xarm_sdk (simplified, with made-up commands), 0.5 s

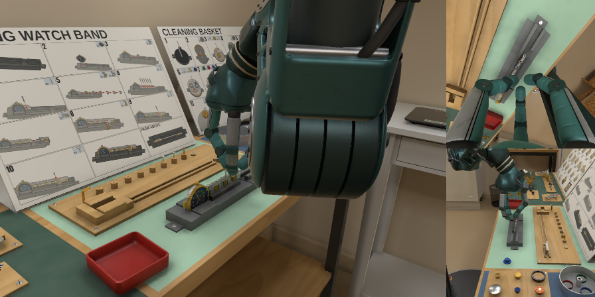R 214 -324 70, 0 0 -100, -94 35 0, 13, tips 0 -13 152, 13 8 152, -13 8 153. Base. Camera 88 206 295, 25 -90 -35, -96 -28 3
arm.set_servo_cartesian([213.8, -324.2, 70.3, -179.8, -0.2, -110.5])
arm.set_gripper_position(73)
arm.move_thumb(0.0, -13.2, 151.8)
arm.move_index(13.4, 7.7, 152.5)
arm.move_middle(-13.2, 7.6, 152.8)
base.move(0.0, 0.0, 0.0)

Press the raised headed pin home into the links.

arm.set_servo_cartesian([213.0, -323.9, 56.2, -180.1, 0.0, -110.5])
arm.set_gripper_position(88)
arm.move_thumb(0.0, -17.3, 153.9)
arm.move_index(14.0, 7.9, 152.9)
arm.move_middle(-13.3, 7.8, 153.0)
